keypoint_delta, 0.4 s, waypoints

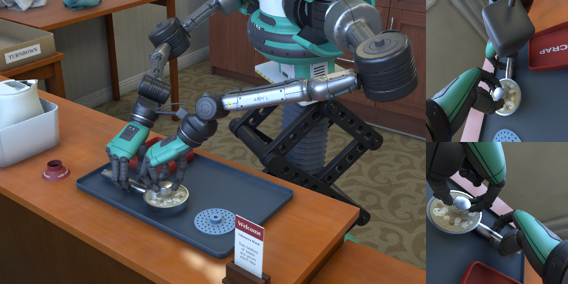R -193 655 1034, -2 100 -1, -59 -2 -80, 19, tips 17 31 123, 25 65 124, 11 65 124, -10 42 56, -22 42 51. L -107 620 967, -1 100 -1, 100 1 -7, 24, tips 15 -28 124, 24 -68 125, 6 -66 124, -10 -43 56, -22 -42 51. Base. Camera 680, 0 47 88, 100 1 0

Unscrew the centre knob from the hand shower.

R499512501492500490510501514t505544476i496478492m494477489r500500500l500500500 L498501500495500491507501506t500501500i500499500m500499500r499500501l501501501 B500500500
